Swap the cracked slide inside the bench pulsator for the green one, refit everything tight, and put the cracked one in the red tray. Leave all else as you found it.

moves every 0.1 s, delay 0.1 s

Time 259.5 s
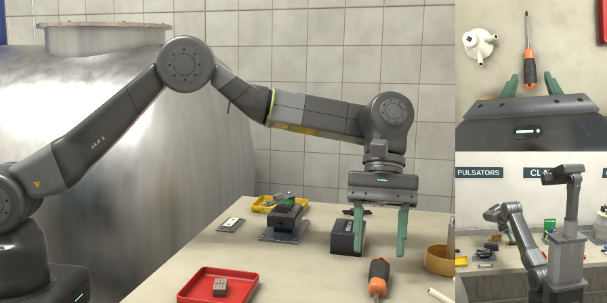C511 R560583458487591460404500529055e480507498

hold
hold
hold
hold
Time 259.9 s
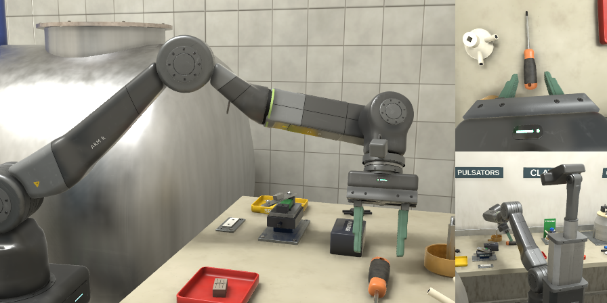C511 R560583458488591460404500529055e480507498

R500505500
R501511499500501500500
R501517499
R501519499500501499500
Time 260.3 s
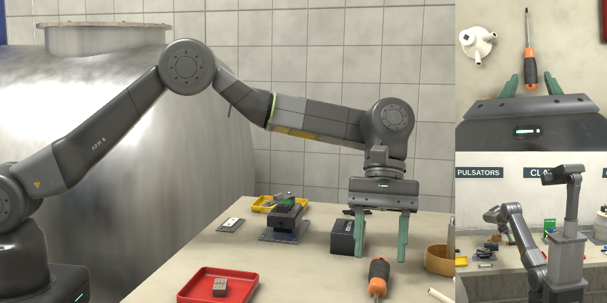C511 R561587458487591460405500530055e481508498

R500516500
R499510500
R499505500
hold
